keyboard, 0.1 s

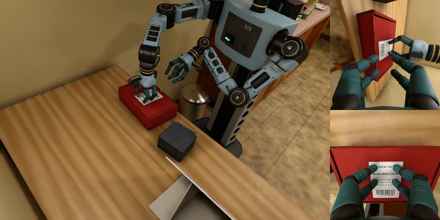R -17 669 761, -1 100 0, -63 0 77, 31, tips 19 -23 131, 19 24 131, -19 24 131, -19 -24 131. L 101 617 861, -66 53 -53, -41 -85 -33, 26, tips 19 21 131, 19 -21 131, -19 -21 131, -19 21 131. Base. Camera 1541, 8 70 71, 99 -11 0

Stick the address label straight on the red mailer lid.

R> d1 r9 z7 L> s1
